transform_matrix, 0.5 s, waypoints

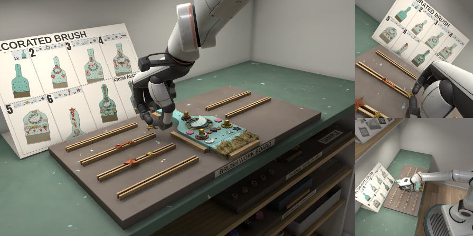R 583 -290 859, 3 -1 -100, 91 -41 3, 1, tips 24 50 155, 26 81 158, 9 64 90, -14 60 80, -31 59 73. Base. Camera 183 320 1205, 44 -80 -41, -89 -46 -4
matrix: 0.409 0.912 0.029 0.583 0.912 -0.409 -0.013 -0.290 0.000 0.032 -0.999 0.859; gripper: 0.001; thumb: 0.024 0.050 0.155; index: 0.026 0.081 0.158; middle: 0.009 0.064 0.090; ring: -0.014 0.060 0.080; little: -0.031 0.059 0.073
base: 0.000 0.000 0.000

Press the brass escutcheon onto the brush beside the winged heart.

matrix: 0.409 0.912 0.029 0.476 0.912 -0.409 -0.010 -0.325 0.003 0.031 -1.000 0.877; gripper: 0.000; thumb: 0.026 0.063 0.149; index: 0.028 0.069 0.151; ring: -0.014 0.060 0.079; little: -0.030 0.059 0.073
